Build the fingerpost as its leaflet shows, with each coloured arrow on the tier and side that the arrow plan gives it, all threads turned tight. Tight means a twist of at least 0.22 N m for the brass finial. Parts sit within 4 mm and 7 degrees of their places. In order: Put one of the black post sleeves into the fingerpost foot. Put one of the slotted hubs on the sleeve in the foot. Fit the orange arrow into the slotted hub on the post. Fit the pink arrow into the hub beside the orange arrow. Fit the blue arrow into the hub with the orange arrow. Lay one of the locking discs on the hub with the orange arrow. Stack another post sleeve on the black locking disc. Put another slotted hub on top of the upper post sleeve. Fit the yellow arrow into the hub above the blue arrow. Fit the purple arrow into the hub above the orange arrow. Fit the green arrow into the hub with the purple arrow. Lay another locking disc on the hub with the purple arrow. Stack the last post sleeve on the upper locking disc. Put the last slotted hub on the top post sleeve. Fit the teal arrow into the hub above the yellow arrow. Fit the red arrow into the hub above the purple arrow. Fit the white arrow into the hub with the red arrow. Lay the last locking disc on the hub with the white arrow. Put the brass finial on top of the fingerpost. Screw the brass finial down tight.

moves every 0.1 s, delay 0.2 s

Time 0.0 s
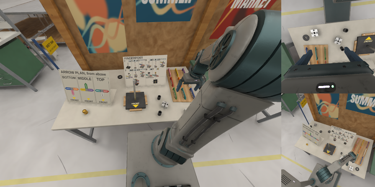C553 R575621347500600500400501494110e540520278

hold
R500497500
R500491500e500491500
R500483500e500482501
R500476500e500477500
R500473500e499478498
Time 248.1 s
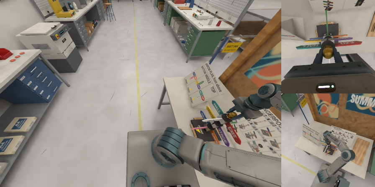C553 R637636308499600500506500400033e600555231

R499504500
R499503500
hold
hold
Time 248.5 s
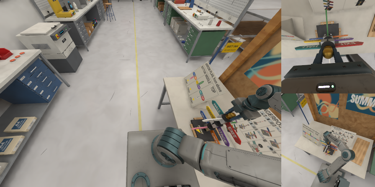C553 R637638308500600500506500400033e600555232

R500500500500517500500e498496503
R500500500500535500500
R500500499499548500500
R500500499499554501500
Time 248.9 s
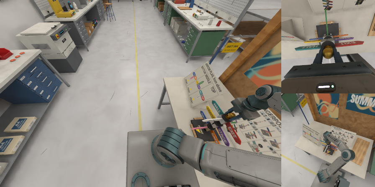C553 R636639308500600500497500400033e600555232

R500500499499558501500e485479519
R500500498499559501500
R500500498498559501500
R499501497498559501500e487482522
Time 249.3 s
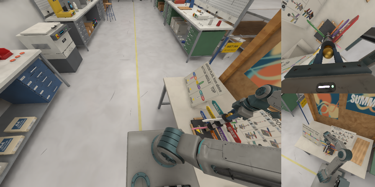C553 R637639308500600501438501422033e594546239

R499501497498559502500
R498501497499559502500
R498501497499559502500e488489521
R497501497499559502500
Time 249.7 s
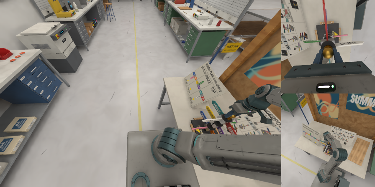C553 R637639308501600501400501505033e588538248

R497501497499559502500
R496501497499559502500e492493517
R496501498500559502500e494495514
R496501498500559502500e493495515
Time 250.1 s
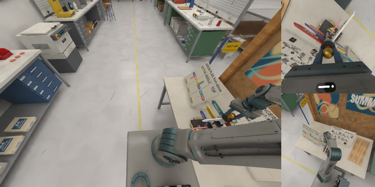C553 R637639308501600500430501571033e582533257

R496501499500559502500e493495515
R495501499500558502500e493496514
R496501500500558501500e494497513
R496501500499559501500e494497513
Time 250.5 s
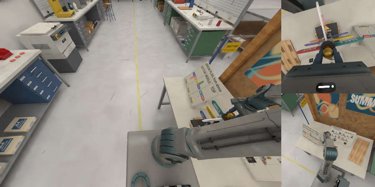C553 R637639308501600500518500598033e579531263

R496501500499559501500e495498512
R497501501499559501500
R497501501499558501500
R497501501499558501500
